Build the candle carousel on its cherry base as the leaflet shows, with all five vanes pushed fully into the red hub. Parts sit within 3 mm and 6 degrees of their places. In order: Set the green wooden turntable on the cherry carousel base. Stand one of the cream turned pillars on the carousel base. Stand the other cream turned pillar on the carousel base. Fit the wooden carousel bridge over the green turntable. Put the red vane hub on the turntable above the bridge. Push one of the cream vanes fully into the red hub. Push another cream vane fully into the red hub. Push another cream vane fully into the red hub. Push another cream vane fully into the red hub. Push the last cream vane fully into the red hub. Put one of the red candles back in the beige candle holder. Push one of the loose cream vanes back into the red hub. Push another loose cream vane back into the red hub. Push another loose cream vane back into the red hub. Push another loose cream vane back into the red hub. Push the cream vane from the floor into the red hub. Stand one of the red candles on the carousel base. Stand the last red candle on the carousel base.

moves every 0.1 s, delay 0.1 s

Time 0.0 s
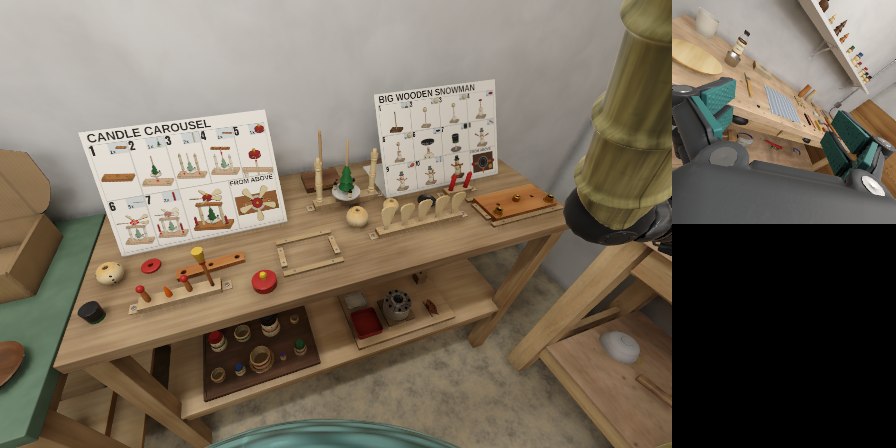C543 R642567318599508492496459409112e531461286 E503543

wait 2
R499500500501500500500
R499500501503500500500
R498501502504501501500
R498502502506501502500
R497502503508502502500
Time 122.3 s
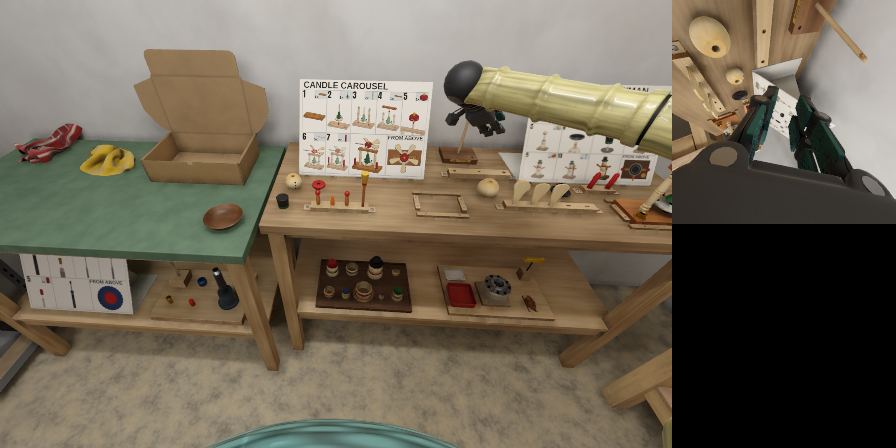C543 R609591448564564543508439579026e642549325 E503543

R535509482489496513500e526511475
R534510482489496513500e523509476
R533511482489495513500e521509477
R534512482489495512500e518510480
R533514482489495512500
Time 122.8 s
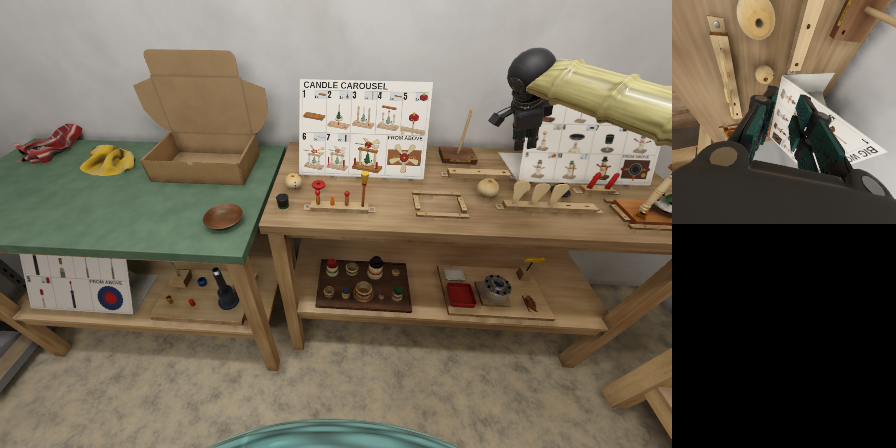C543 R628597439542585532512460591026e656555311 E503543

R532516482489495513500
R532516482489496513500
R531517482489496513500
R530518483489496512500
R528517484489496511500
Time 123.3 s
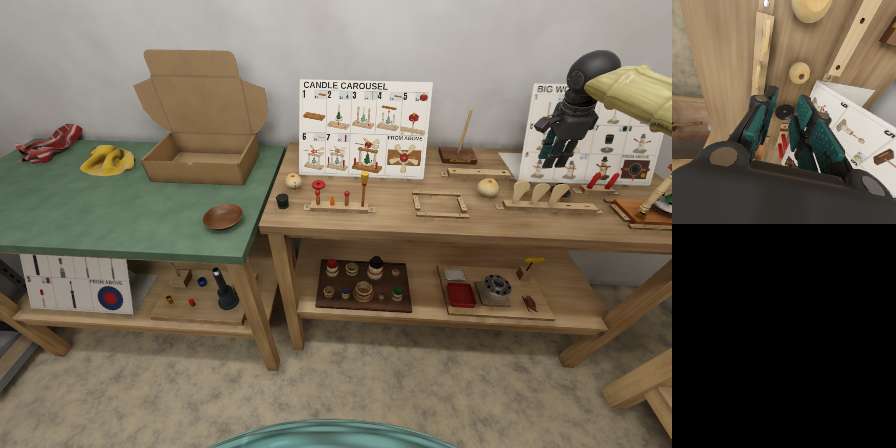C543 R646606429517597516511482598026e663560302 E503543

R523513487491496509500
R518510490494497507500
R512507492496498505500
R507504495497499503500
R502501498
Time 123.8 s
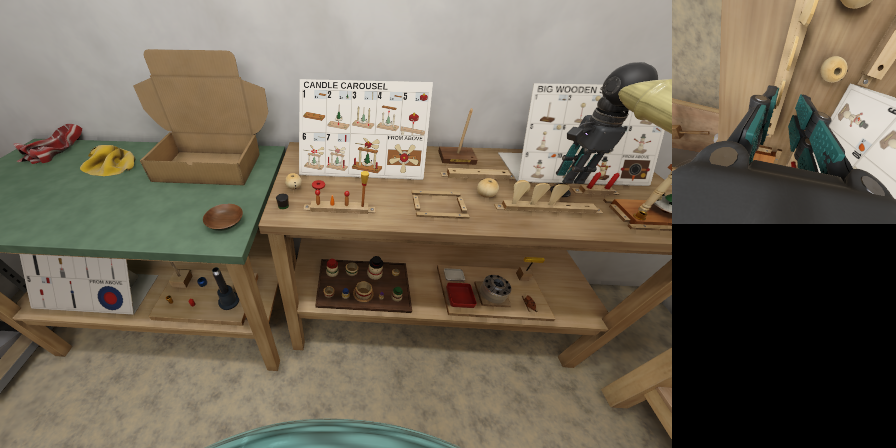C543 R658613422500600502506498600026e665563301 E503543

hold
hold
hold
hold
hold
hold
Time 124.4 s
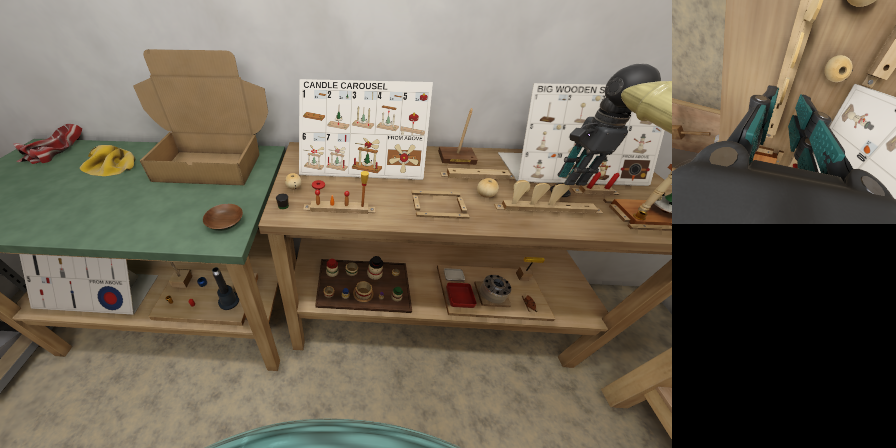C543 R659614422499600500505500600026e665564301 E503543

R499498500
hold
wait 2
R499505499
R499511499
R499515499
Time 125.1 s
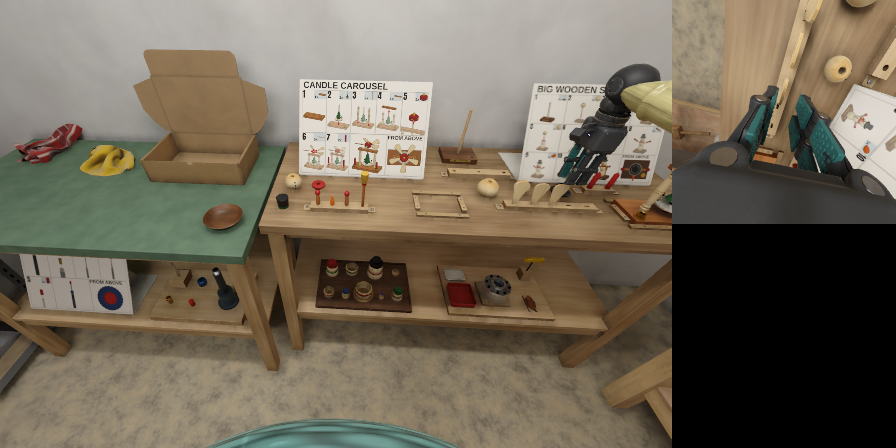C543 R659614422500600500505500600026e665564301 E503543

R499516500
R499513500
R499508500e501508499
R499503500e501506499
hold
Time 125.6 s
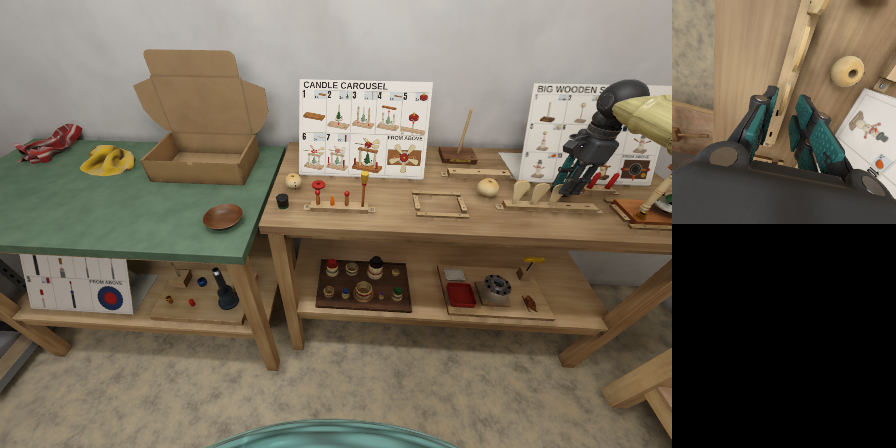C543 R659622422499600500505500600026e665567301 E503543

hold
R499499499500500500474
hold
hold
hold
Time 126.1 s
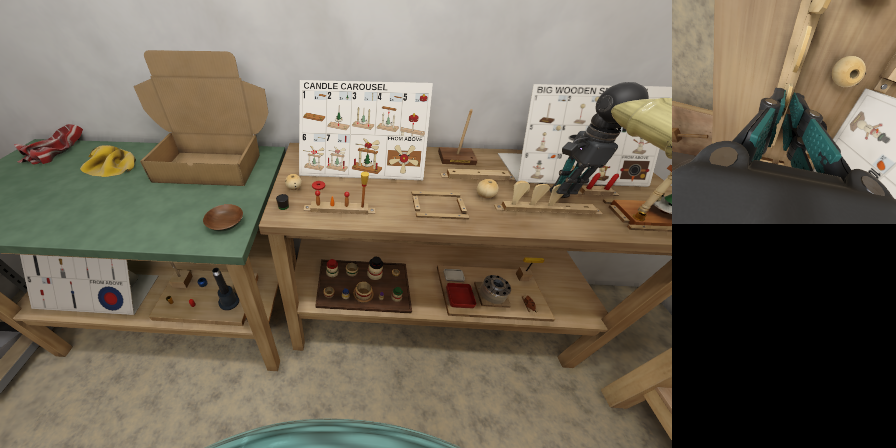C543 R659623422499600500505500600003e665568301 E503543

R499498500
R499495500
R499491500
R499485500
R499480500
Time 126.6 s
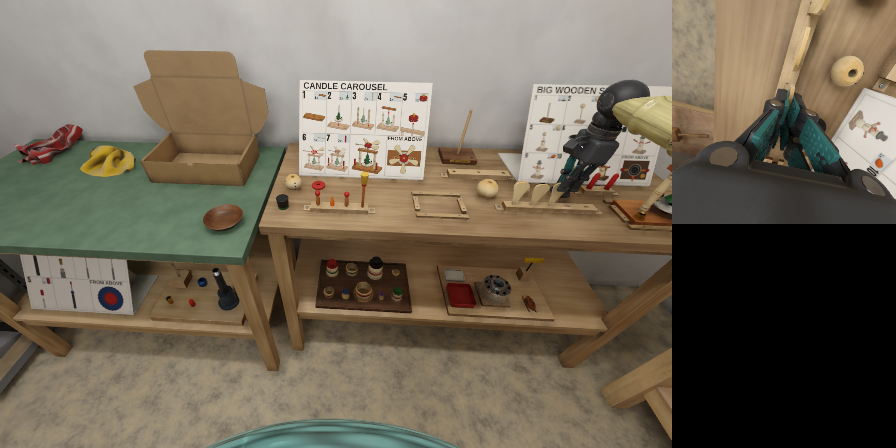C543 R659621422499600500505500600003e665567301 E503543

R499483500
R499489500
R500494500
hold
hold
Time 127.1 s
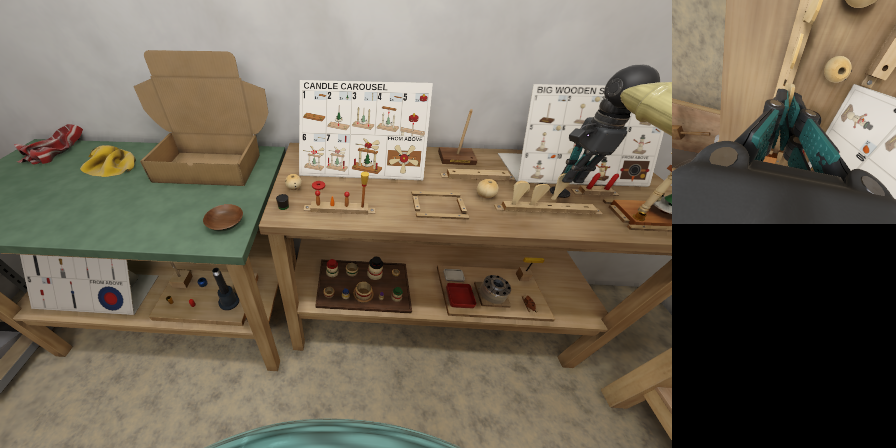C543 R659614422499600501505500600003e665565301 E503543

hold
E492496
E468486
E436472
E408461
E396456
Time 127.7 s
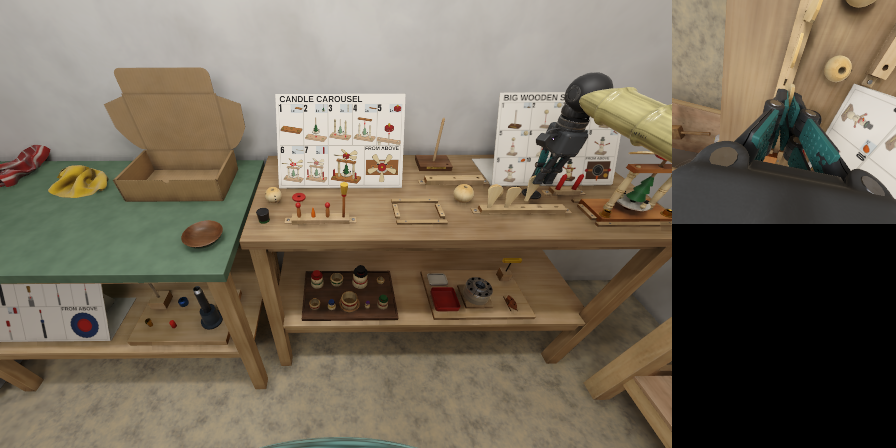C540 R636615439499600500494500600003e655566319 E496540

E404459
E431470
hold
hold
hold
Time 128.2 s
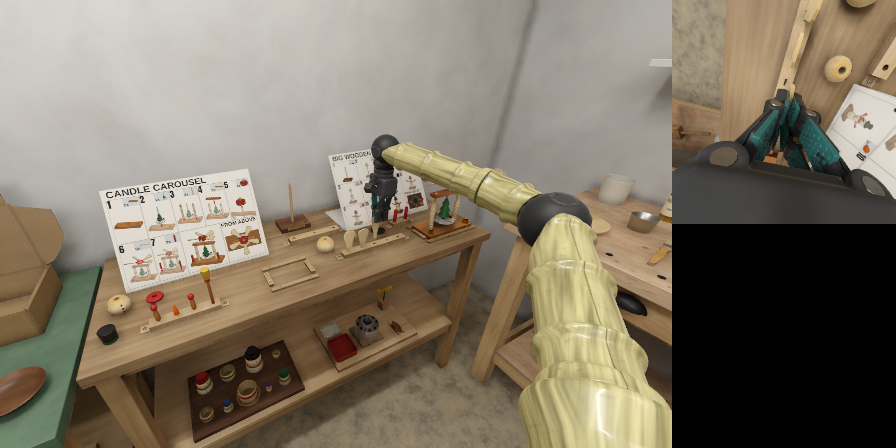C529 R531619476499600500451500587003e601570376 E470529

hold
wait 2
R500499499
R504498499502500500500
R510497499506499500500
R519494499511498501500
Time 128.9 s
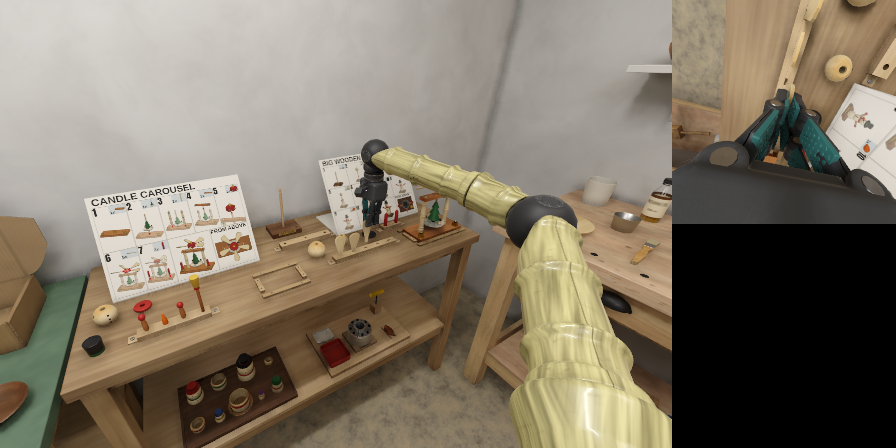C529 R528619476499600501450499586003e600570377 E469528

R527492499515498501500
R531490499517498502500
R532490499517498502500
R532490499518498502500
R532490500518498501500
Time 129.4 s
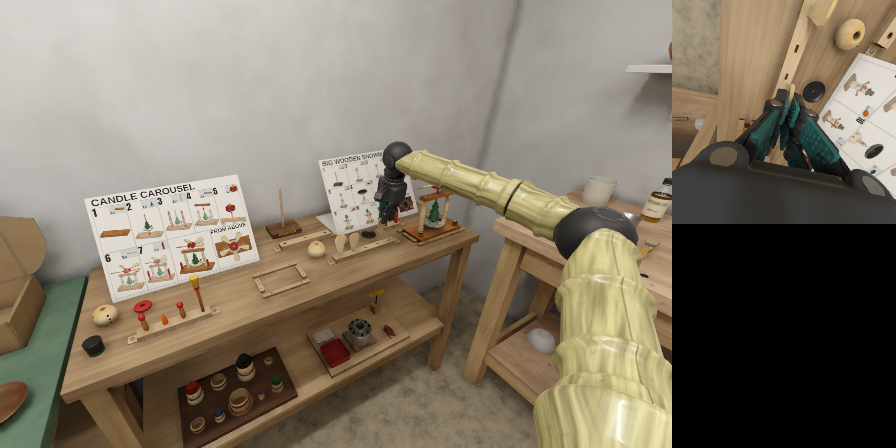C529 R542615476497596528447474581003e620572366 E469528

R533489500518498501500
R532490499518498501500
R532490499518497501500
R532490499518497501500
R532490499518498502500
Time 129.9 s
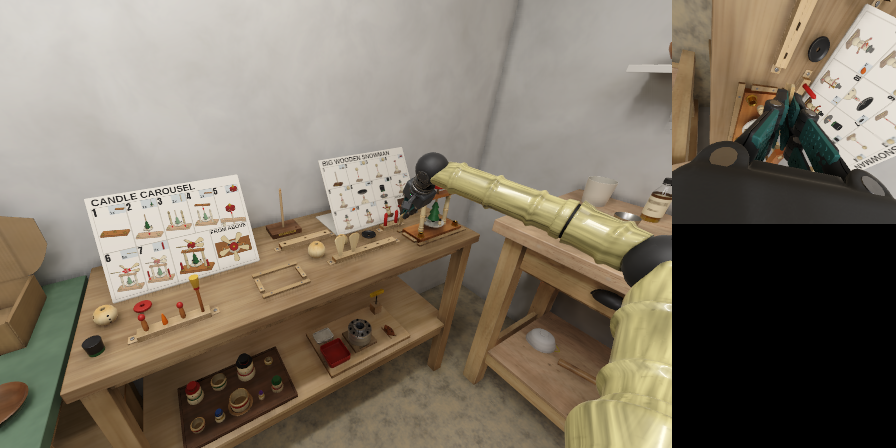C529 R561610476493581559445448565003e640577348 E469528

R532489498519498502500
R532489498519498501500
R531489498518498501500
R530488499518498501500
R529487500519498501500
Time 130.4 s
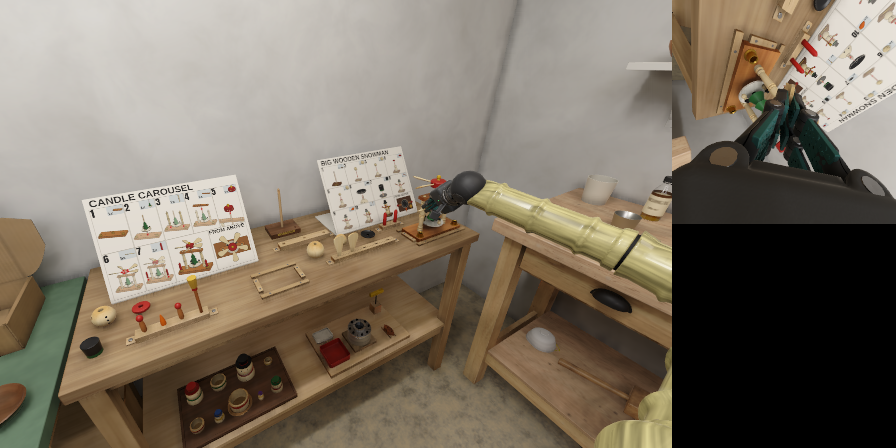C529 R578605476488556582445428541003e653584329 E469528

R528485500519497501500
R528484501519497501500
R527483502519498501500
R524484503518498501500
R515490507512499500500
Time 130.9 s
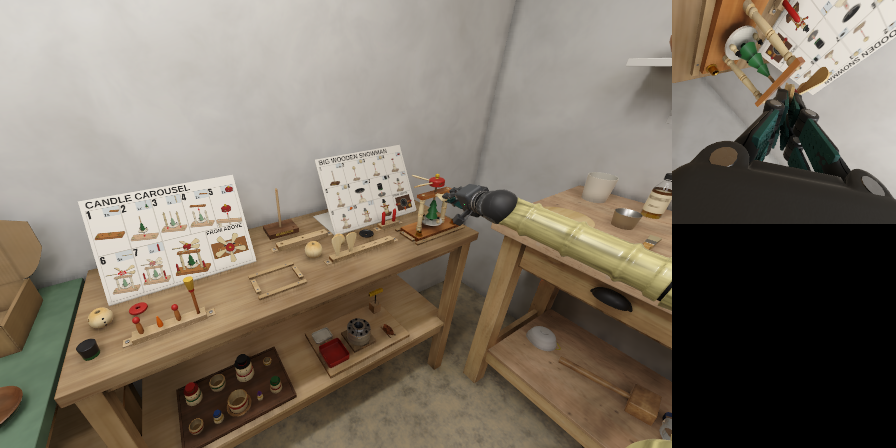C529 R593598476483524596446417511003e658589313 E469528

R505495510506499500500
R498497507
hold
hold
hold
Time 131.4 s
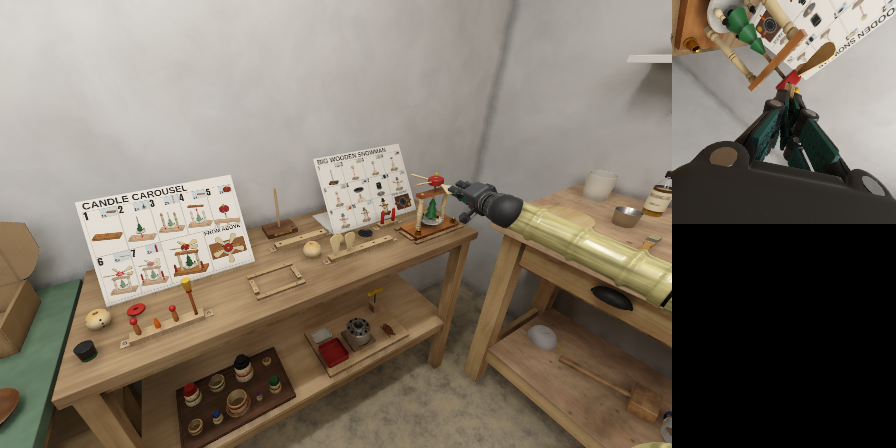C529 R596595478481512597446416500003e656591311 E469528

hold
hold
R498500500
R497500500
hold
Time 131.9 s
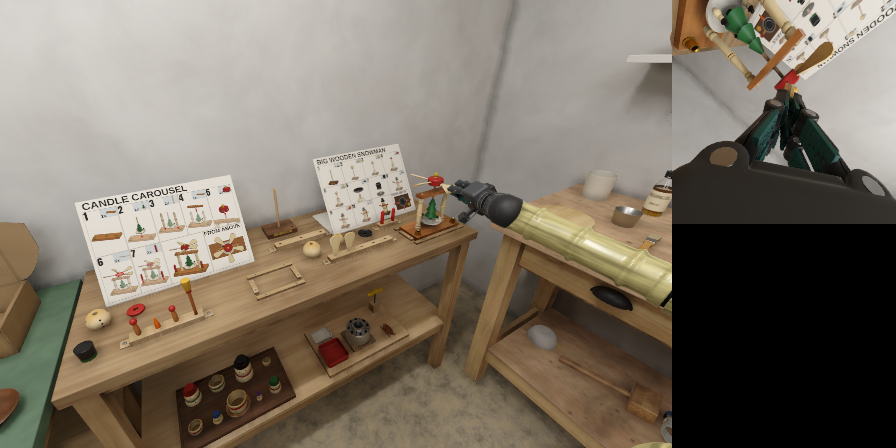C529 R595595478481512598446416500003e656591311 E469528

hold
hold
R500501501
R500500503
R500499505499500499500
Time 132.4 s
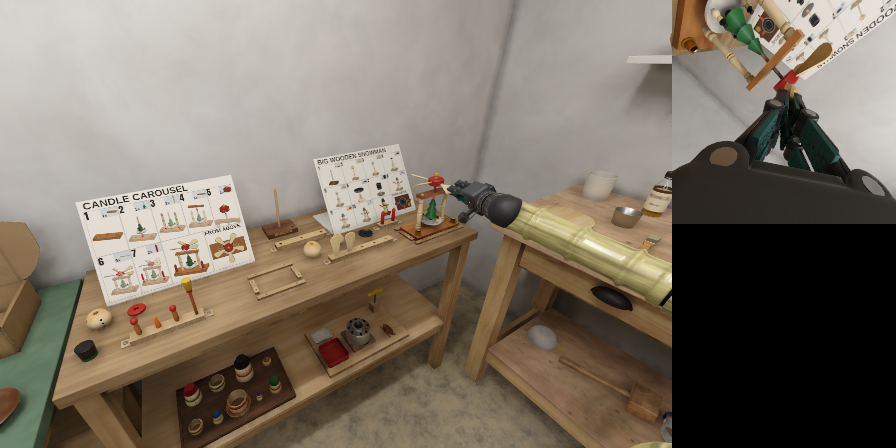C529 R596595479482512598446416500003e656591312 E469528

R499499505498499499500
R499499505
R499499505
R498500505
R497501505
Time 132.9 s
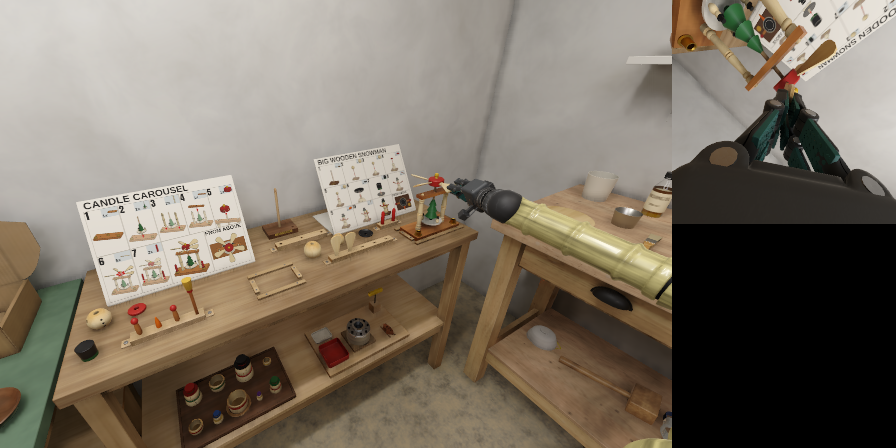C529 R596594482481514597445416501003e656589314 E469528

R497501505
R497501505
R498501504
R498501504
R498501505
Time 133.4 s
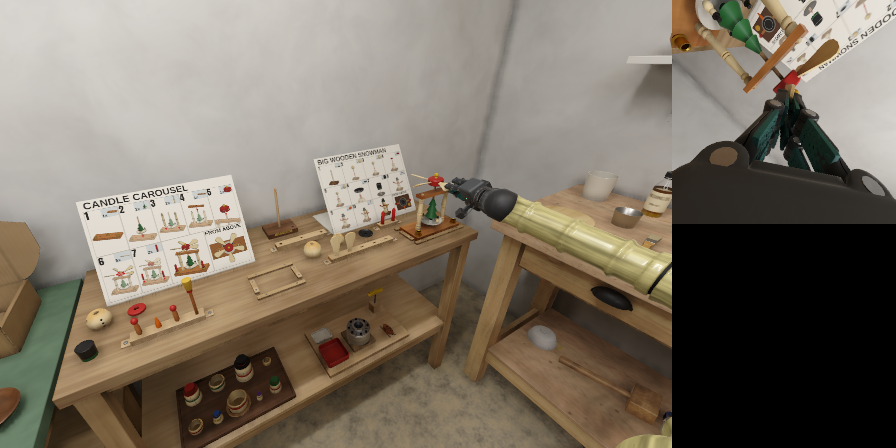C529 R595595485481514597445416501003e654588317 E469528

R497500505
R497500503
R498500499
R500500496
hold
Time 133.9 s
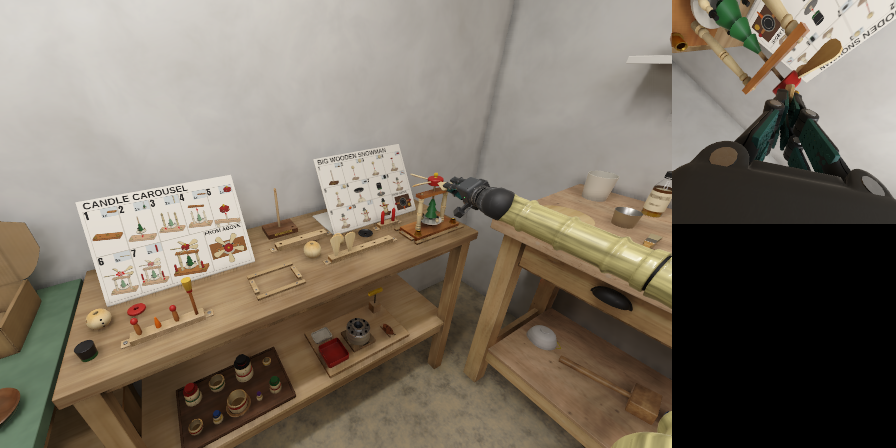C529 R595595487481514597445416501003e653588319 E469528

hold
hold
hold
hold
R496500499500502500500
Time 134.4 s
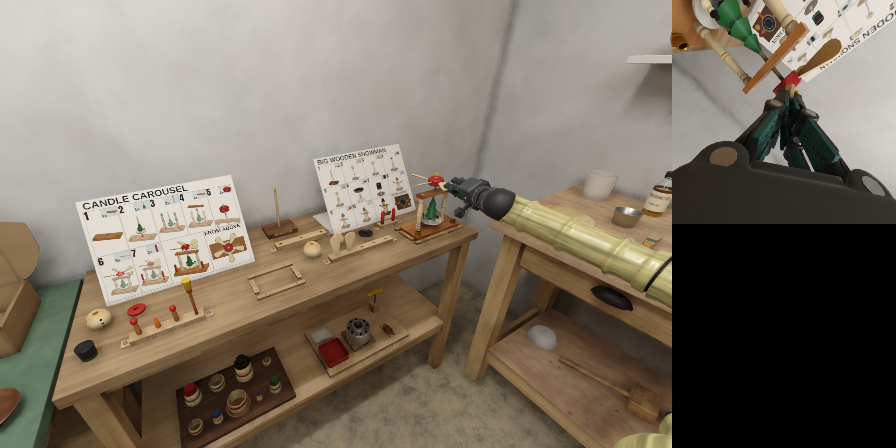C529 R595595486481514597445416501003e653588318 E469528

R495501499501504501500
R492501498501507501500
R490501497501510501500
R488501497502513501500
R486502497502516501500
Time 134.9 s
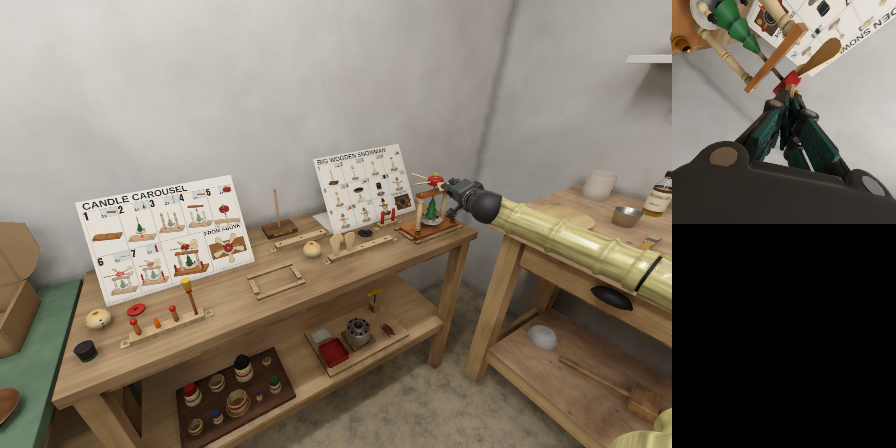C529 R591596485493512599447415507003e652588320 E469528

R485501498503517501500
R484501499503518501500
R484502500503518501500
R485502501503517500500e480491530
R486502503502517500500e478492530
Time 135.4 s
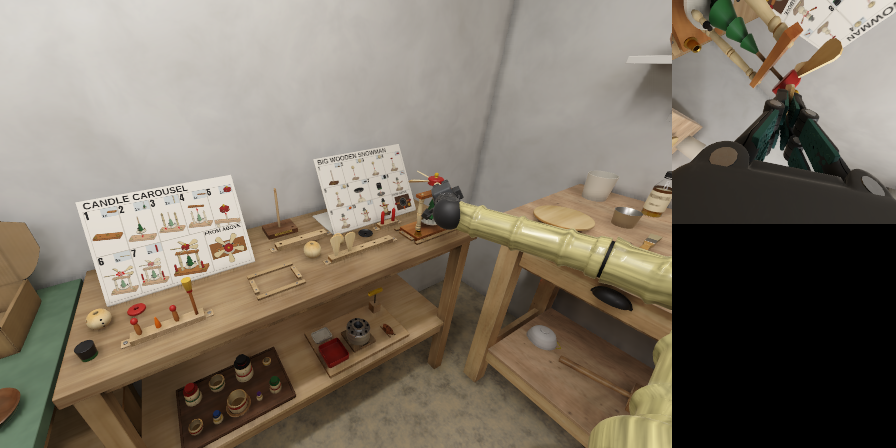C529 R584596485525507597453414518003e645583332 E469528

R486502504501517500500e474492532
R486501505500517500500
R487502505500518500500
R488502506500518500500
R489502507500517500500
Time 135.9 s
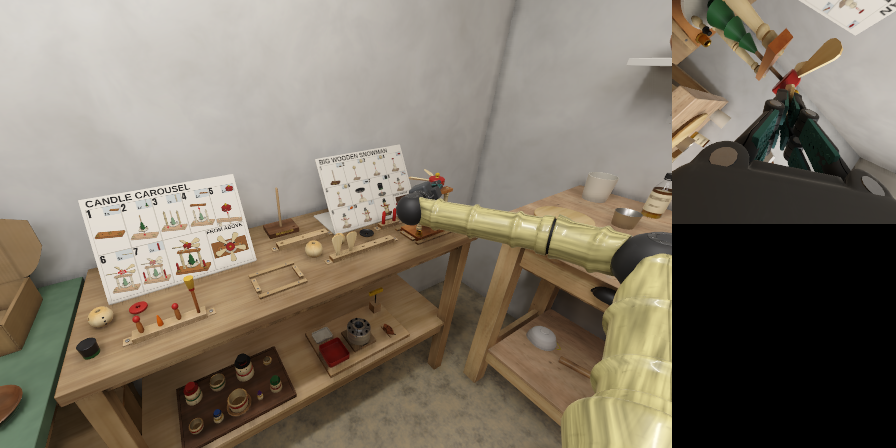C529 R579596488554505584460414531003e632577351 E469528

R490502508500517500500
R491503509500517501500
R492503510499517501500
R493503511499517500500
R494503510500516500500
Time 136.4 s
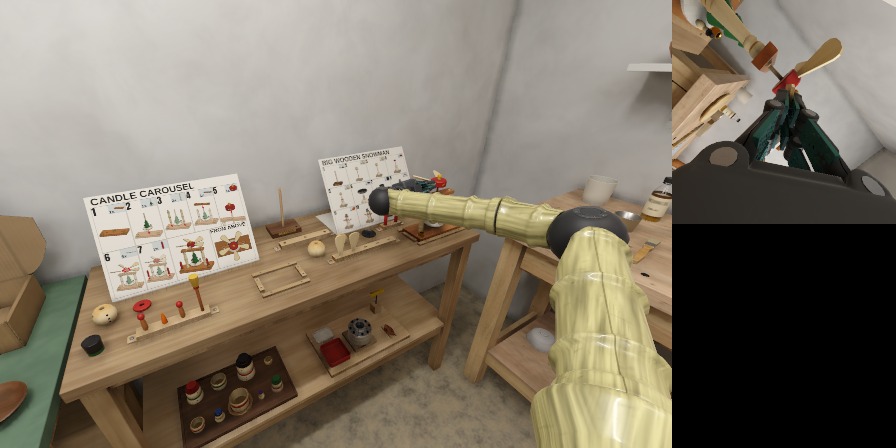C529 R576595494578505563472414542003e616572369 E469528

R496503509500513501500
R496502507500510501500
R495499504500507500520
R496498501500504500500
hold
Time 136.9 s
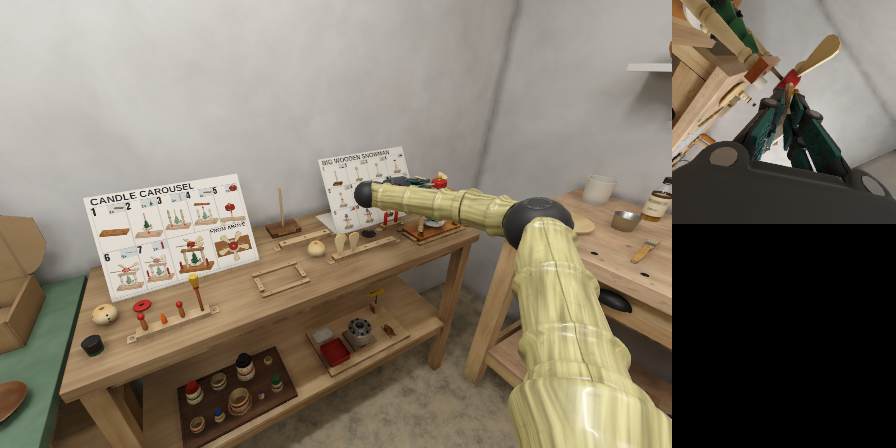C529 R574597498589506546481413546022e598572378 E469528

R501500499
hold
hold
hold
hold
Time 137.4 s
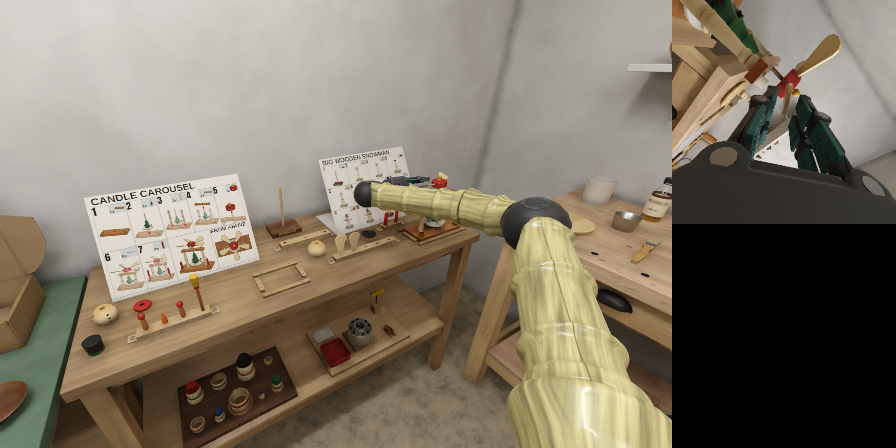C529 R574597498589506546482413547026e597572379 E469528

hold
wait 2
R500498499
R501498499e502502499
R501499499e503505499
Re501503500
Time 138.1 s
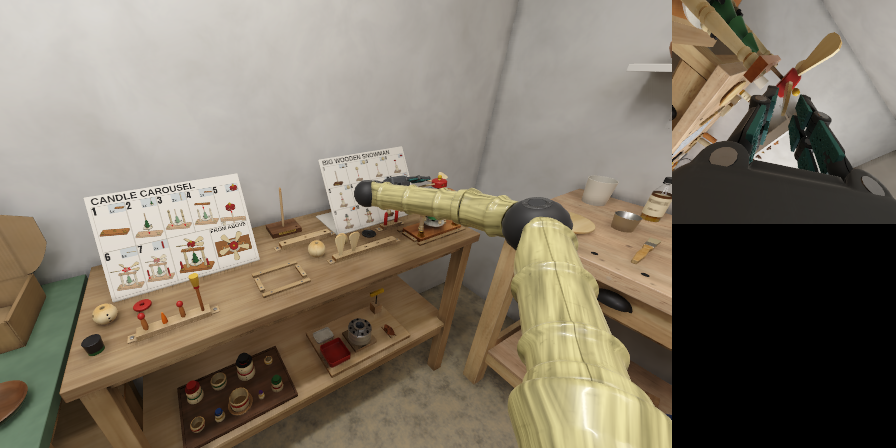C529 R574596498589506546482413547026e598572379 E469528

hold
hold
R493498496
R486499493499500500500
R479498490497499501500
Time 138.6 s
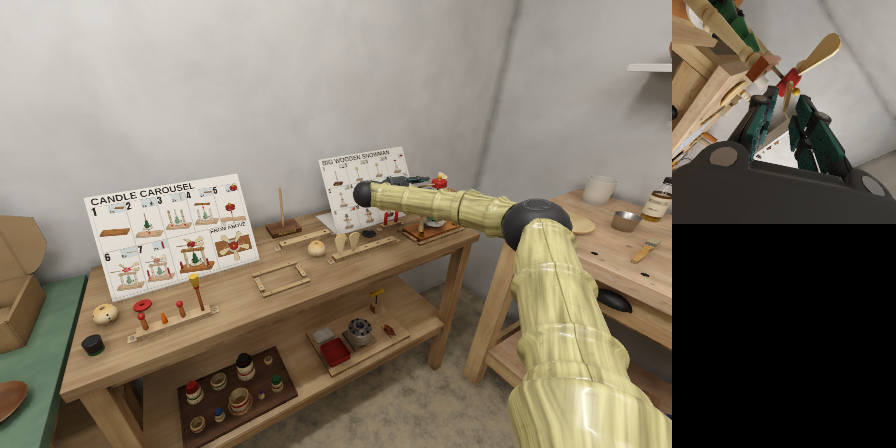C529 R572596497589506546482413547026e598573378 E469528

R476498488495497503500
R476498488492494505500
R478497489489493507500
R480496490487492508500
R480496490486491509500
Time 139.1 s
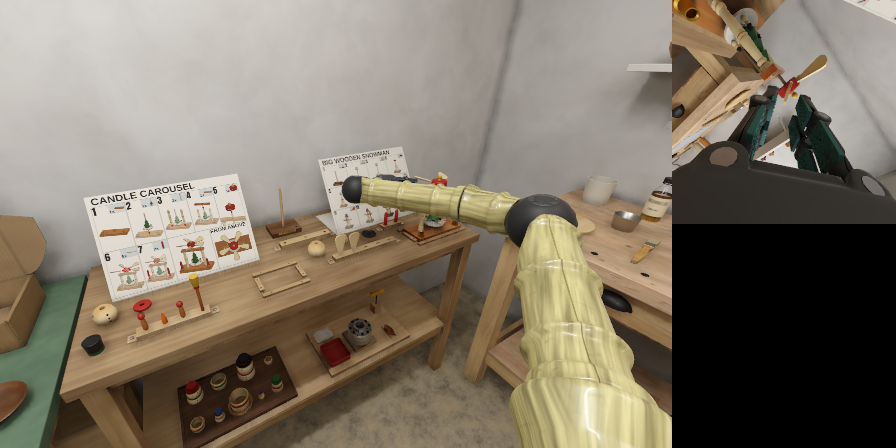C529 R560596491583521552484420558026e599570378 E469528

R480497490487492509500
R479497491487492509500
R480498491486492508500e505498497
R480498490486491508500e504499498
R481500490487491509500
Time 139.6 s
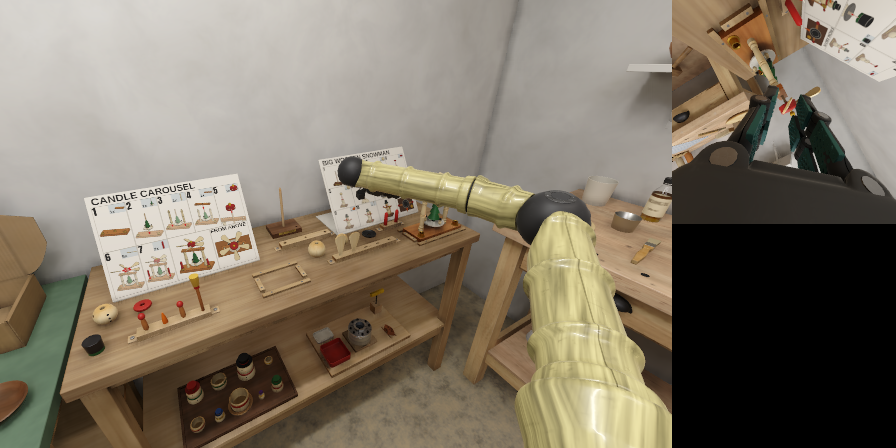C529 R549595486568547556484435574026e602567376 E469528

R481501491487492509500
R481504491487492508500
R481506491487491508500
R483509491486491509500
R484511492486492509500
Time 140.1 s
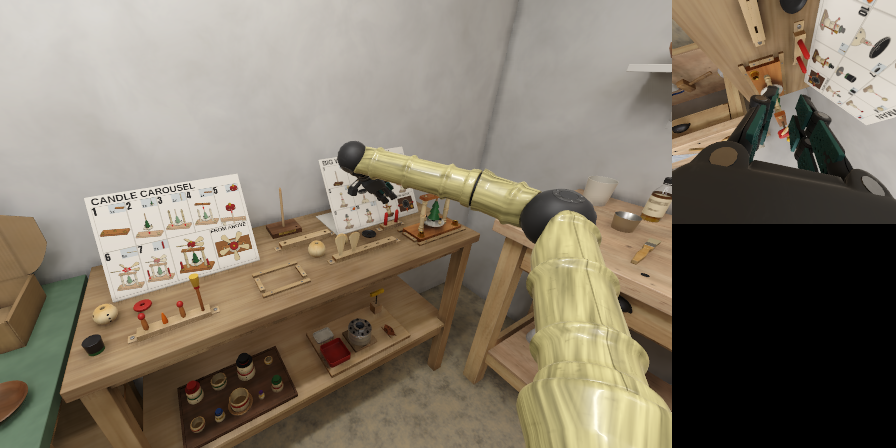C529 R539597481550570551480452586026e604566375 E469528

R484513492487492509500
R484514492487491508500
R485514492486491508500
R484515492486492509500e498509502
R484515492487492509500e498509502
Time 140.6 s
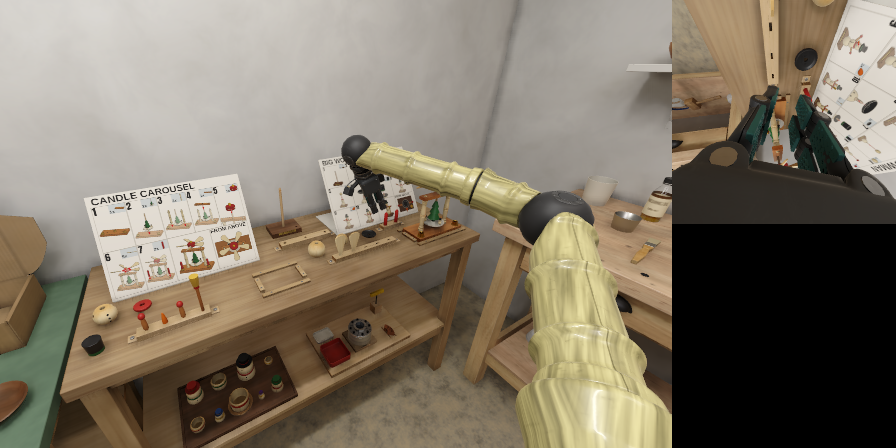C529 R530605476530588537471472592026e603567375 E469528

R485515492487491508500
R484514492487491508500
R484514491486492509500
R485514491487492509500
R486512493488492508500
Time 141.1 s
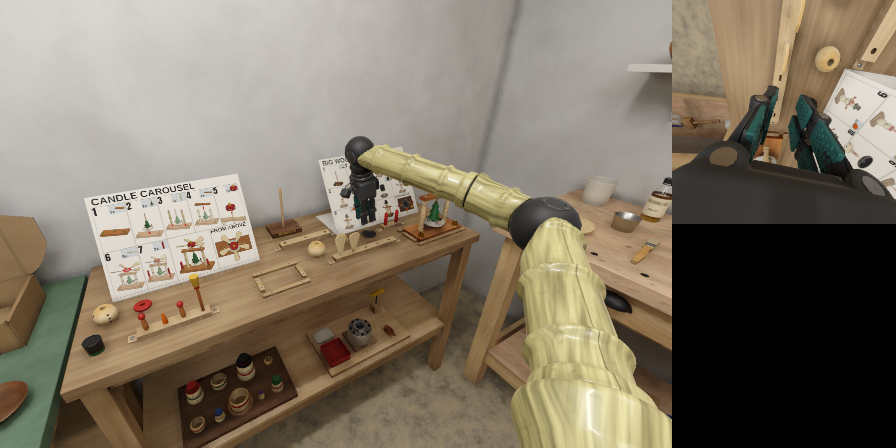C529 R522613472511598516459490591026e600571377 E469528

R488510493489493506500
R490508494492495505500
R494505496495497504500
R497503497497498502500
R498501499498499501500
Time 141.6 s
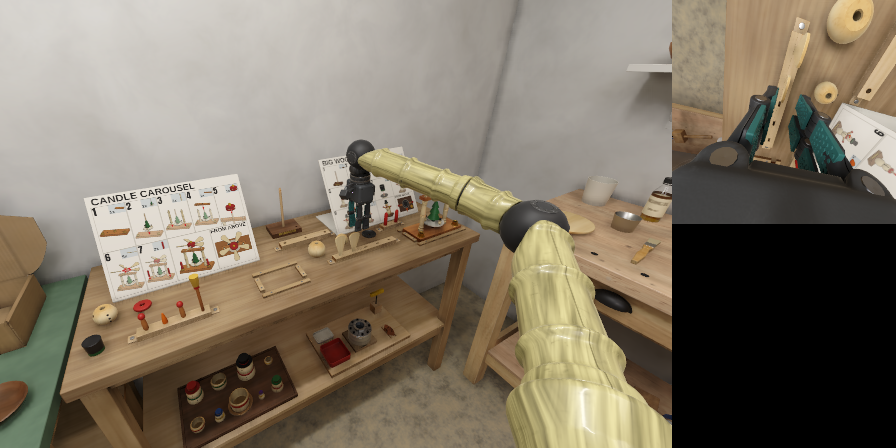C529 R516618469500600501451499587026e597573379 E469528

hold
hold
hold
R499505499
R499511499
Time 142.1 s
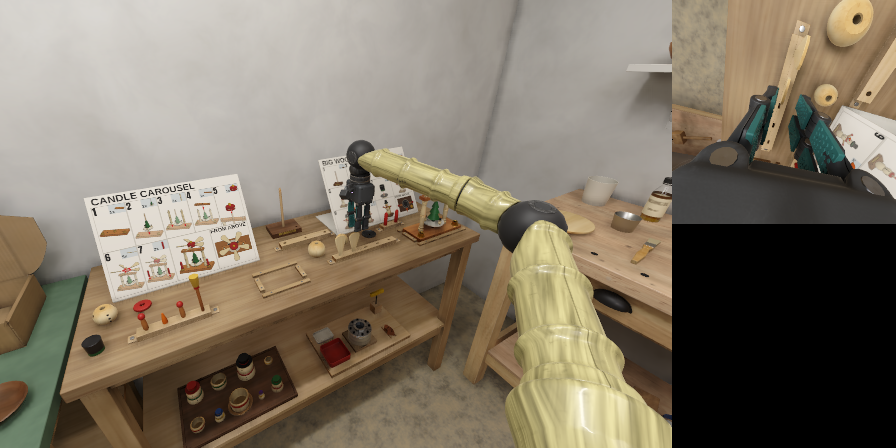C529 R516619469499600500450500587026e596574379 E469528

R500516500
R501516500
R500513499
R499509499
hold
